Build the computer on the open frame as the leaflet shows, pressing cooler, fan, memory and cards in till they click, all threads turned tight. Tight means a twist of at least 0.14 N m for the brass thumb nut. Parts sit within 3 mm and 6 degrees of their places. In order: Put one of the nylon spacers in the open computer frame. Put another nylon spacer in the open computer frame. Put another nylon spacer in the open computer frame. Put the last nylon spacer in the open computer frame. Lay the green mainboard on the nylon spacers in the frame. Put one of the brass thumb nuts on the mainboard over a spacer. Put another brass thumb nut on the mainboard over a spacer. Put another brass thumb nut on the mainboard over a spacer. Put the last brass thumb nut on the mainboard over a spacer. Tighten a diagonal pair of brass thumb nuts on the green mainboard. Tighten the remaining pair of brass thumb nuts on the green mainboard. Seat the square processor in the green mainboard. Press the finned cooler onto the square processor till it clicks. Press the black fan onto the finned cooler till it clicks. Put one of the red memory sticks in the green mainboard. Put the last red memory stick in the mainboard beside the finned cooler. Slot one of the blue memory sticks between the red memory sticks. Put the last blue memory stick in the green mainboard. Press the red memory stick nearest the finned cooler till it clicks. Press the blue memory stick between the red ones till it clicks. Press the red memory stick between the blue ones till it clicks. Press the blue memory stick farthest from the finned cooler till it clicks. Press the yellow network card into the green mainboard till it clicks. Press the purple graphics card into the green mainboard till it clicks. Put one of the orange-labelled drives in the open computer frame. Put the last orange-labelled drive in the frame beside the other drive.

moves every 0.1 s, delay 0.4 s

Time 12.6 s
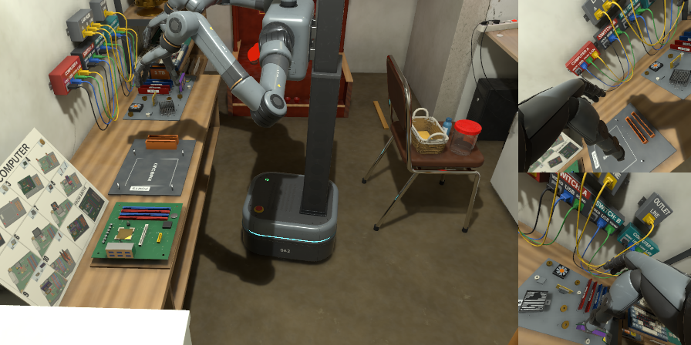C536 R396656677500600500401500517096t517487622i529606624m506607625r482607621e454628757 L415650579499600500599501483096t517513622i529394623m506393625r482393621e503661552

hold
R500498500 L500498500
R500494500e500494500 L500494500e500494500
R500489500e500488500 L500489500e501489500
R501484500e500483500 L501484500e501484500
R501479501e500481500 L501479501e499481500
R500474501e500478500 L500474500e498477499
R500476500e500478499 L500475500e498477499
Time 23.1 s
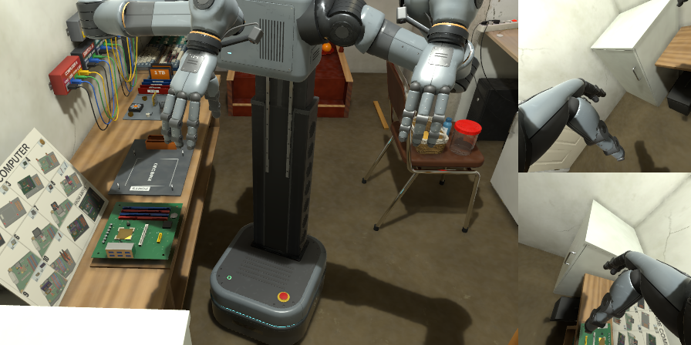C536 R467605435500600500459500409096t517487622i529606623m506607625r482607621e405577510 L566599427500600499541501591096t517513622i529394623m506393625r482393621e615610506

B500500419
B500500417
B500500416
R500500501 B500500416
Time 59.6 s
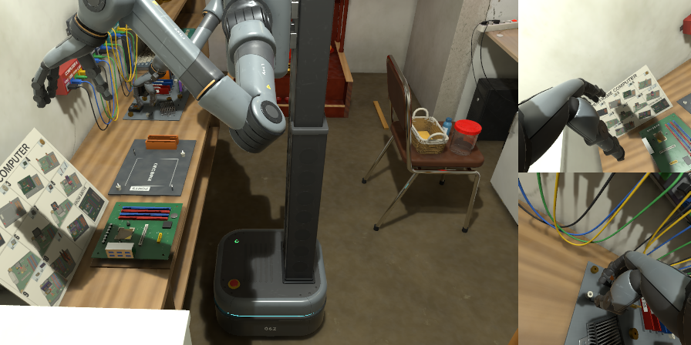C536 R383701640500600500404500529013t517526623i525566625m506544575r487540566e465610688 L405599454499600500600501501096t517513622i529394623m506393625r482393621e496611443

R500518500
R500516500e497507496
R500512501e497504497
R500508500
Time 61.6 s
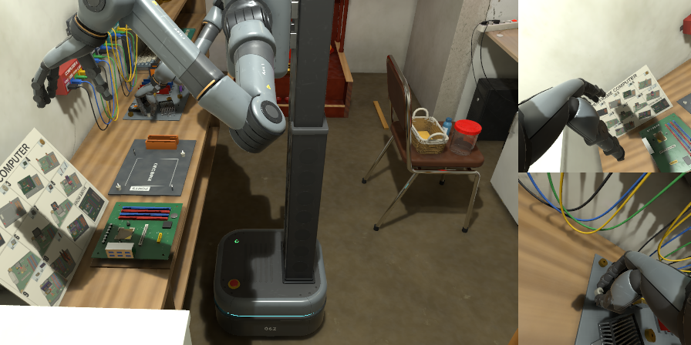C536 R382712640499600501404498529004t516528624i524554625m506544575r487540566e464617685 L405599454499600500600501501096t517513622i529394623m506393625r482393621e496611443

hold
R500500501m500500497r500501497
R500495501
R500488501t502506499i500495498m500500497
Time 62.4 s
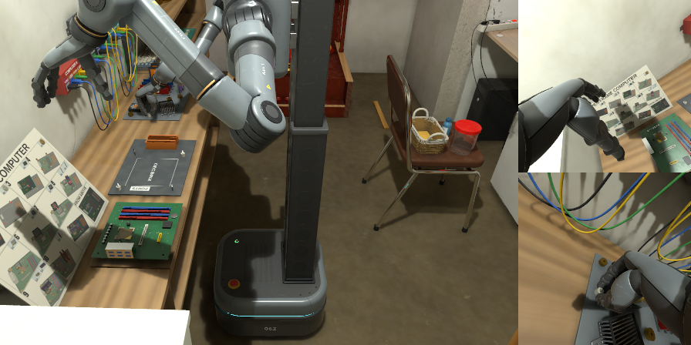C536 R383711640499600501404499529002t516530623i524554625m506544567r487541559e464617685 L405599454499600500600501501096t517513622i529394623m506393625r482393621e496611443

R501485475
R502490462e487510491
R503495452
R503498447
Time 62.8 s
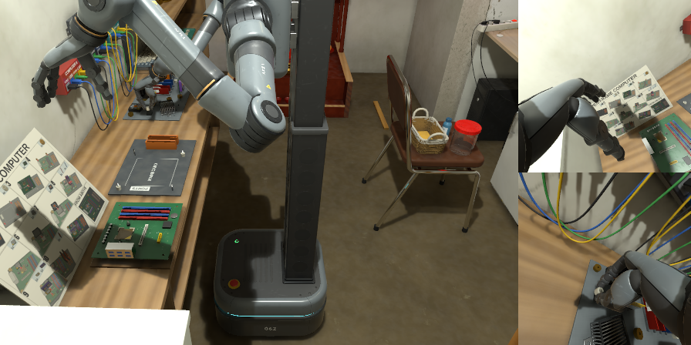C536 R383703639499600501404498529003t517530624i524555626m506544567r487541560e465612687 L405599454499600500600501501096t517513622i529394623m506393625r482393621e496611443

R503500445
R503500444500499500500e478526471
R503500444e477523469
R503500445e479522465
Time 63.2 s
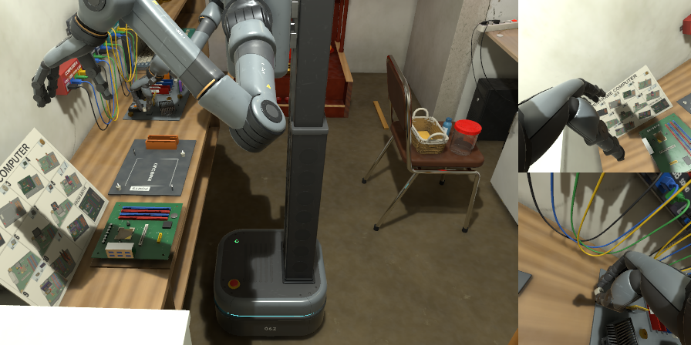C536 R384698624499600501404498529003t517530624i524555626m506544568r487541560e460616683 L405599454499600499600501501096t517513622i529394623m506393625r482393621e496610443

R503500445e481521462
R503500445e482519460
R503502448e485517460
R502503455499499500500e488513464
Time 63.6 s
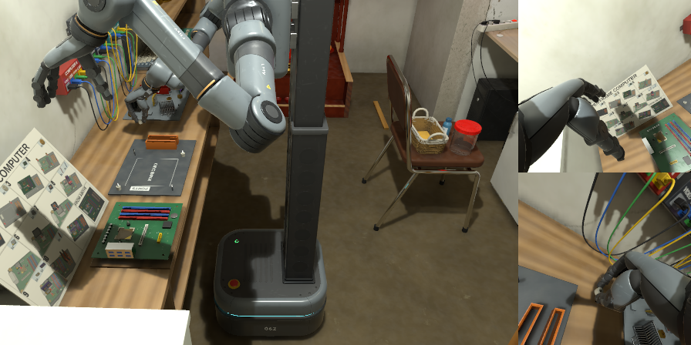C536 R385698600499600501404498529003t517530624i524555626m506544568r487541560e451628671 L405599454499600499600501501096t517513622i529394623m506393625r482393621e496611443

R502507472
R501510488
R501508497
hold
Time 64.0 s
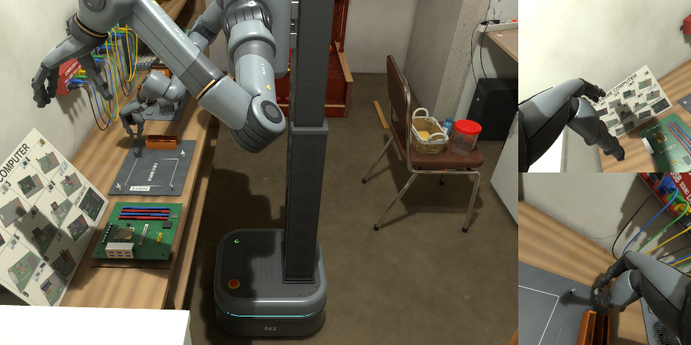C536 R386698577499600501404499529003t517530624i524555626m506544568r487541560e443636654 L405599454499600500600501501096t517513622i529394623m506393625r482393621e496611443

R500500501500500500500
hold
hold
hold
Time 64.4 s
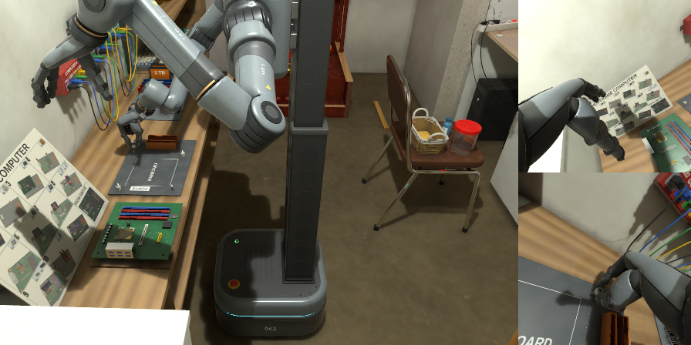C536 R387702569499600500404499528003t517530624i524555626m506544568r487541560e442639647 L405599454499600500600501501096t517513622i529394623m506393625r482393621e496611443

R499501501
R498503501
R497505501
R497505501
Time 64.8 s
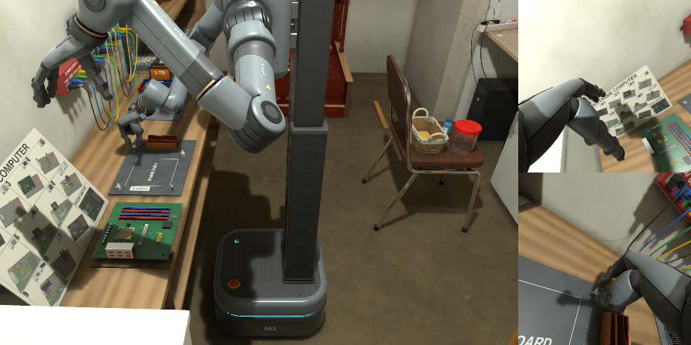C536 R387702569499600500404499528003t517530624i524555626m506544568r487541560e442639647 L405599454499600500600501501096t517513622i529394623m506393625r482393621e496611443

hold
hold
hold
hold
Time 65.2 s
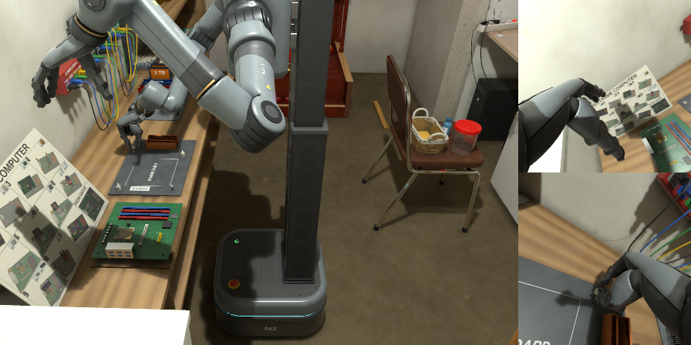C536 R386703570499600500404499528003t517530624i524555626m506544568r487541560e442639647 L405599454499600500600501501096t517513622i529394623m506393625r482393621e496611443

hold
R500502500
R500503500
R500504500
R500506500
R500509500
R500511500
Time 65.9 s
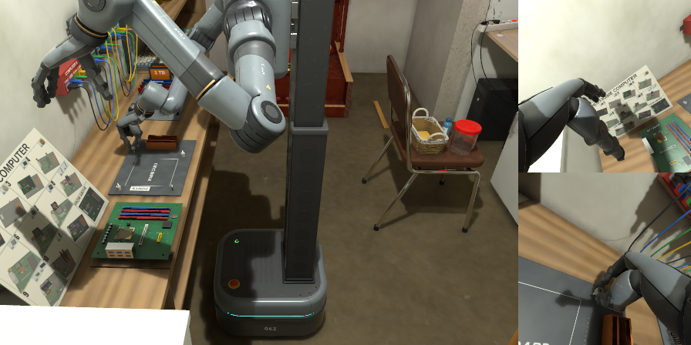C536 R385704570499600500404499528003t517530624i524555626m506544568r487541560e442639646 L405599454499600500600501501096t517513622i529394623m506393625r482393621e496611443

R500511500
R500510500
hold
hold
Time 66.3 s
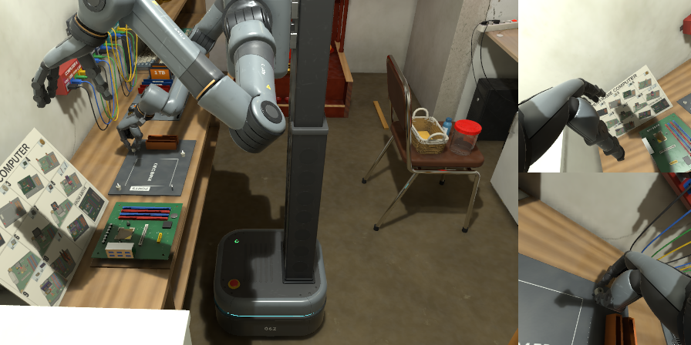C536 R385707570499600500404499528003t517530624i524555626m506544568r487541560e442640646 L405599454499600500600501501096t517513622i529394623m506393625r482393621e496611443

R500500500
hold
Rt500504499i500497499
Rt500501500i500499500
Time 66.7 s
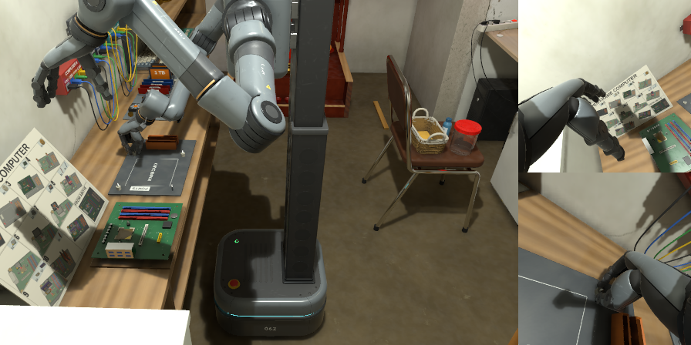C536 R385711570499600500404499528003t517530624i524555626m506544568r487541560e443641645 L405599454499600500600501501096t517513622i529394623m506393625r482393621e496611443

Rt500499500i500501500
Rt500498500i500501500
Rt500498500i500502500
Rt500497500i500503500
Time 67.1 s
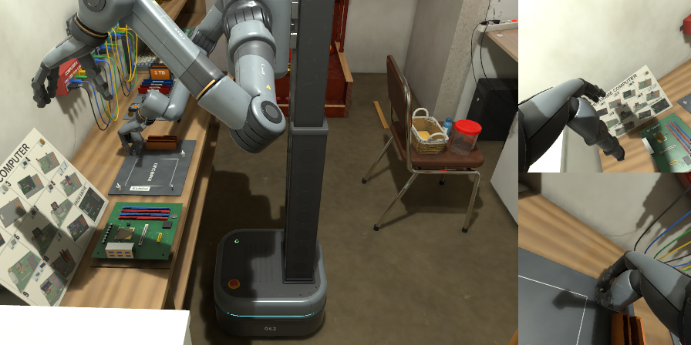C536 R385711570499600500404499528003t516530624i524555626m506544568r487541560e443641645 L405599454499600500600501501096t517513622i529394623m506393625r482393621e496611443

Rt501495500i501507500m500500501r500500501
Ri501509500m500500504r500499503
Rt501499499i501507499m500500505r500499504
Rt500503499i500503499m500500504r500499504
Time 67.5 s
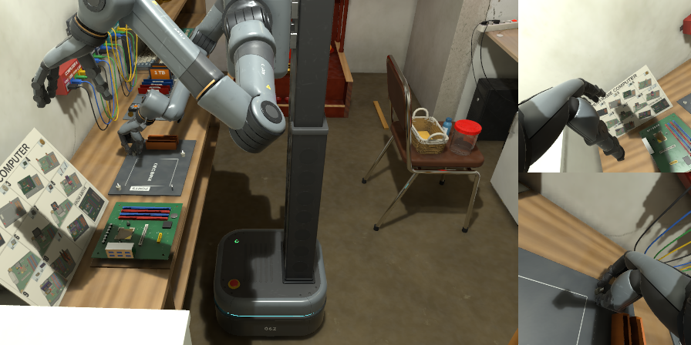C536 R385711570499600500404499528006t516528624i524557626m506544568r487541560e443641645 L405599454499600500600501501096t517513622i529394623m506393625r482393621e496611443

R500499501t500503500m500500503r500500503
R500493501r500500502e497496503
R501486500e496495504
R500477500e496494506
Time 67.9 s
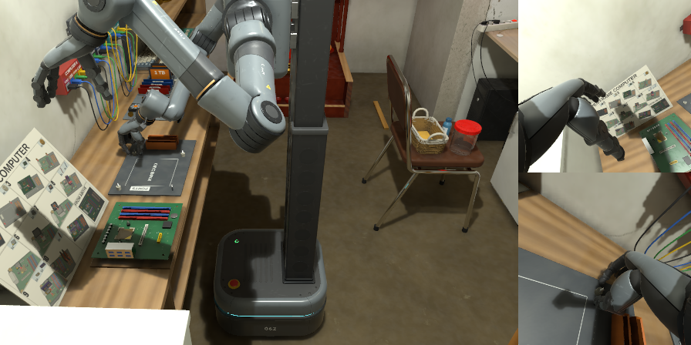C536 R385711570499600500404499528013t517525623i525565625m506544573r487540564e443641645 L405599454499600500600501501096t517513622i529394623m506393625r482393621e496611443

R500470500e495493507
R500466501
R500467504500501500500
R501471513500503500500
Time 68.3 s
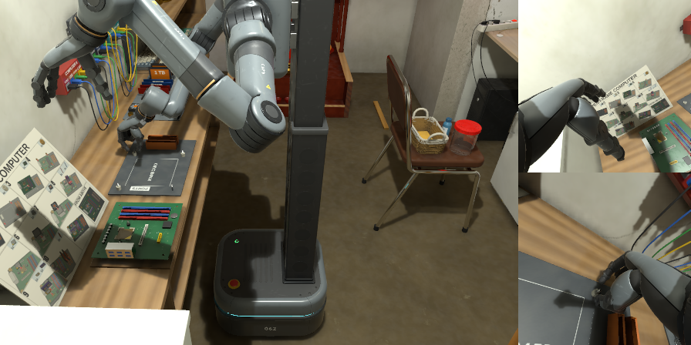C536 R386707570499600500404499528011t517527624i525565625m506544575r487540566e442640646 L405599454499600500600501501096t517513622i529394623m506393625r482393621e496611443

R502478524499506501500t500499500i500501500
R504487539498510501500e513493528
R505494549498513501500e519492534
R505498554498514502500e524491535
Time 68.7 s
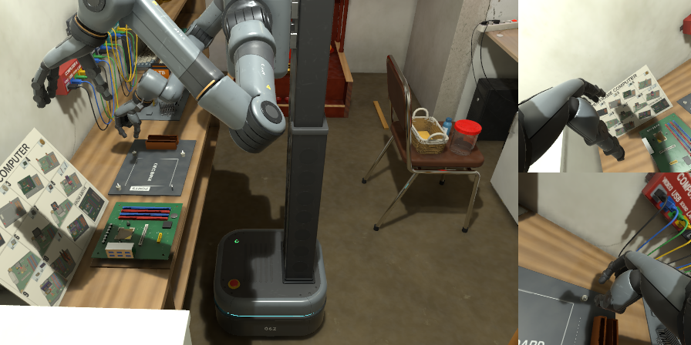C536 R385692571499600500404499529011t517527624i525565625m506544575r487540566e441637649 L405599454499600500600501501096t517513622i529394623m506393625r482393621e496611443

R506500555498514502500e527490534
R506500555498514502500e527487532
R506500555498514501500e527485531
R505500555498514501500e527483528
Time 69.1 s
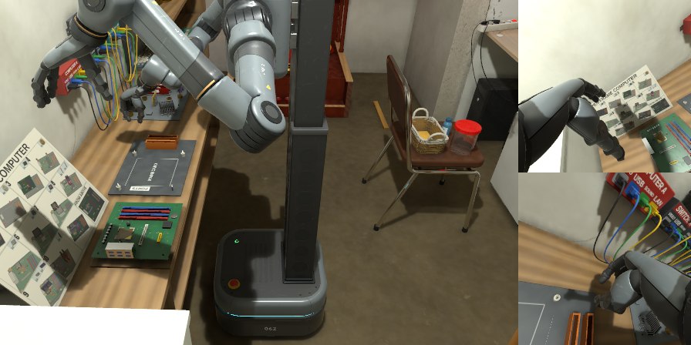C536 R387687588497600497410498544012t517526624i525566625m506544575r487540566e446634660 L405599454499600500600501501096t517513622i529394623m506393625r482393621e496611443

R505500555498514502500e527481525
R505500555498514502500e526478523
R506501555498514502500e524476521
R506501554498514502500e523475519
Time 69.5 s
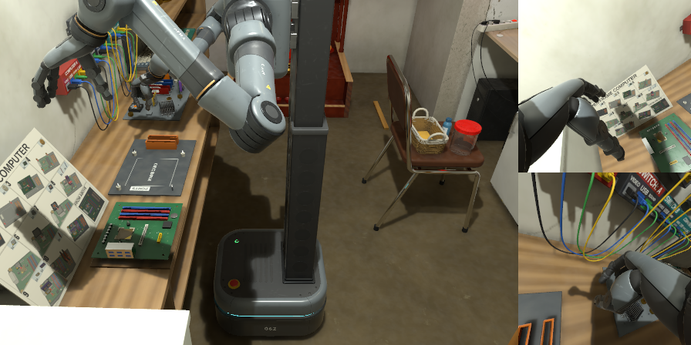C536 R389687612494600495421498561012t517526624i525566625m506544575r487540566e458629675 L405599454499600500600501501096t517513622i529394623m506393625r482393621e496611443

R506500555498514502500e522473517
R505499555498514502500e519472514
R506500555498514502500e515472511
R506500554498514502500
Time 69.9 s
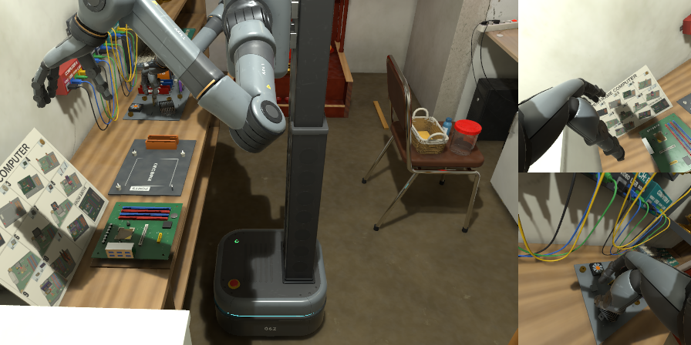C536 R391687636489599493435498576012t517526624i525566625m506544575r487540566e469619685 L405599454499600500600501501096t517513622i529394623m506393625r482393621e496611443

R506500555498515502500
R505500554498514501500
R505500556499514501500
R506499555499514502500
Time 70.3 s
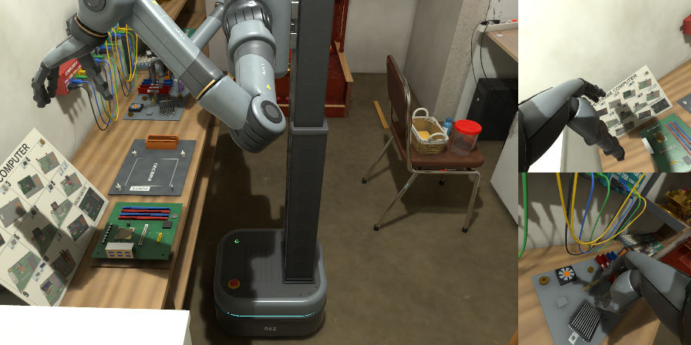C536 R394687660485599492453500588012t517526624i525566625m506544575r487540566e478607692 L405599454499600500600501501096t517513622i529394623m506393625r482393621e496611443

R506499554498514502500e503479502
R506500554498514502500e501481501
R506501553498514502500
R506504551498513502500
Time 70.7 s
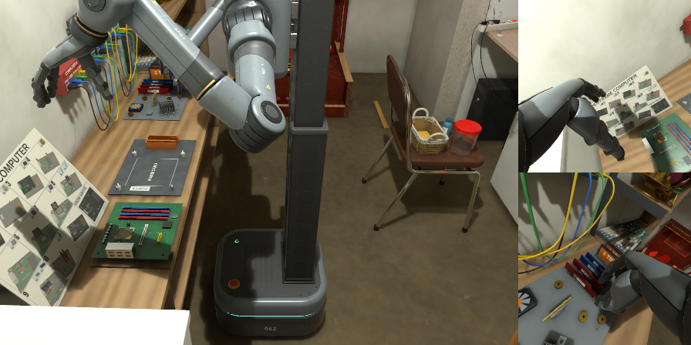C536 R396687683481598493472502596012t517526624i525566625m506544575r487540566e483596695 L405599454499600500600501501096t517513622i529394623m506393625r482393621e496611443

R505510547498512502500
R503521532499508501500
R502530515500504500500
R501528505
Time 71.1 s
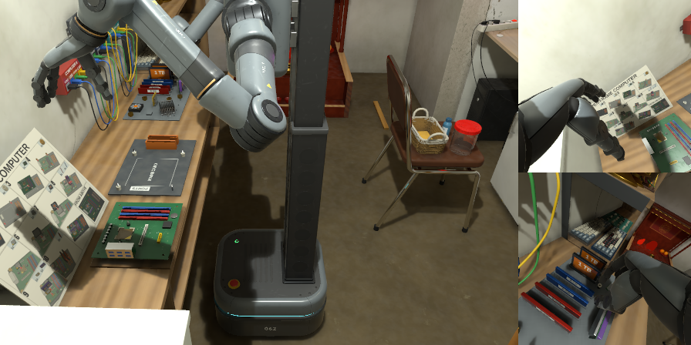C536 R398688706477597493493505600012t517526624i525566625m506544575r487540566e485589695 L405599454499600500600501501096t517513622i529394623m506393625r482393621e497610443

R500520500
R500509499
hold
R500500500
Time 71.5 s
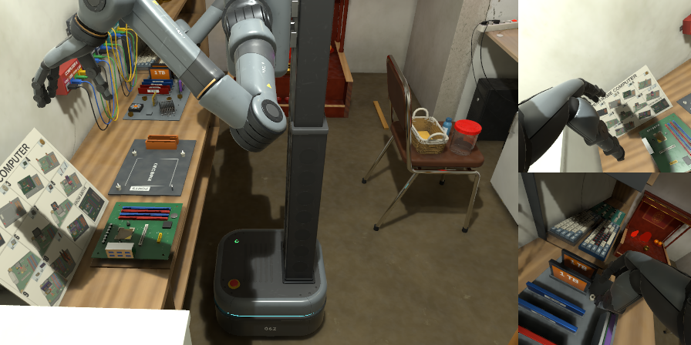C536 R399697718475597494503507600012t517526624i525566625m506544575r487540566e485596695 L405599454499600500600501501096t517513622i529394623m506393625r482393621e497610443

hold
hold
hold
R500504500499500500500
R500508501498500500500
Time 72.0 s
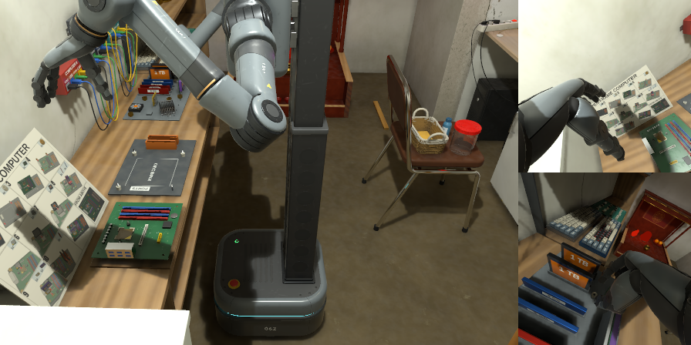C536 R399701718475597494503507600012t517526624i525566625m506544575r487540566e485601694 L405599454499600500600501501096t517513622i529394623m506393625r482393621e497610443

R500514501
R500519501498500501500
R500520500
R500517500
R500513499
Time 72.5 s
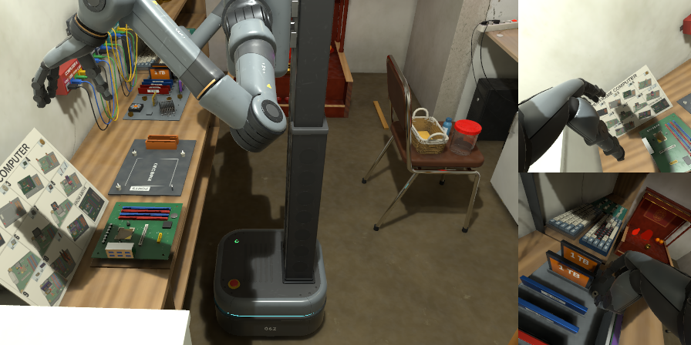C536 R399703719475597493503508600012t517526624i525566625m506544575r487540566e484602693 L405599454499600500600501501096t517513622i529394623m506393625r482393621e497610443

R500508500
R500504500
R501504499
Ri500501501
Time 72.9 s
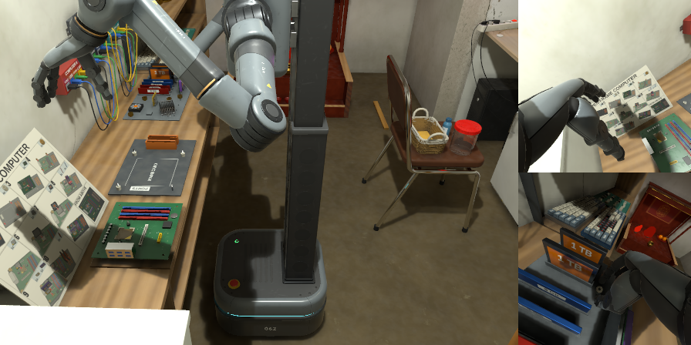C536 R399712719474596491503510599012t517526624i525566625m506544575r487540566e484609692 L405599454499600500600501501096t517513622i529394623m506393625r482393621e497610443

Ri500502501
hold
Rt500505500i500496500
R500504499499500499500
Rt500505500i500495500
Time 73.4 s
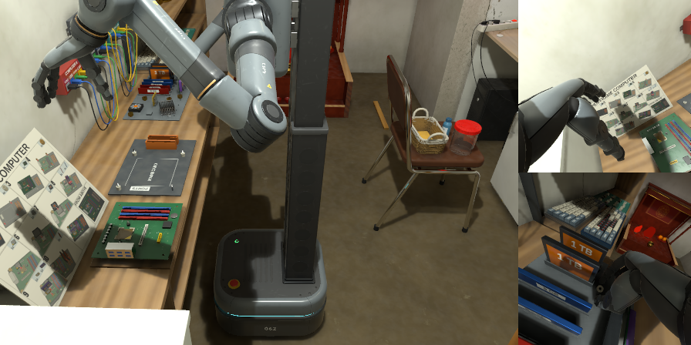C536 R399712719474596492503509600012t517526624i525566625m506544575r487540566e484611691 L405599454499600500600501501096t517513622i529394623m506393625r482393621e497610443

Rt500505500i500495500
Rt500505500i500495500
Rt500505500i500494500
Rt500503500
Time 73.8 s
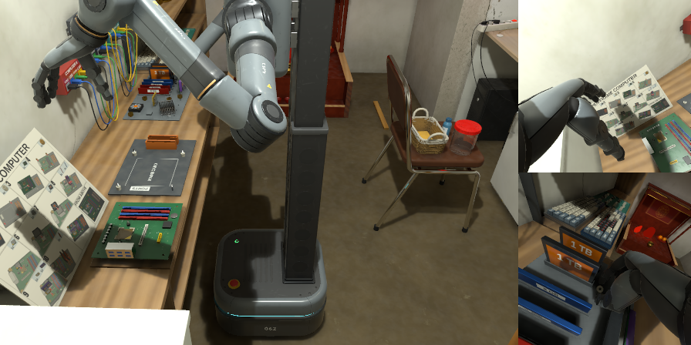C536 R399712719474596492503509600008t517529624i525564625m506544575r487540566e483611691 L405599454499600500600501501096t517513622i529394623m506393625r482393621e497610443

Rt501503499i500495498
Rt501506498i499493497m500500497r500500497
hold
R501504499t501508498i499492498m500500497r500500497
